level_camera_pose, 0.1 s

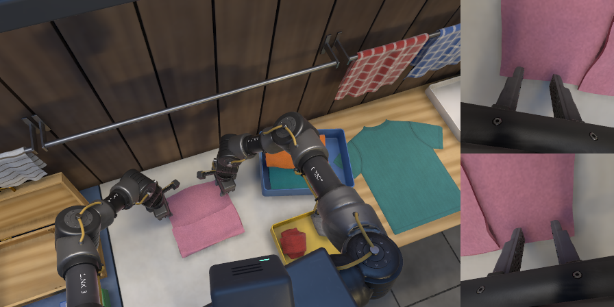R -32 1248 424, -13 99 -10, -40 4 92, 37. L -228 1247 343, 15 99 2, 40 -4 -92, 36. Camera 1284, 0 91 42, 100 0 0
R492812356487599490460504592037 L443812336515599502540496408036

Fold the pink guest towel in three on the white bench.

R491811360487599494460500592034 L442812340513599506540500408036
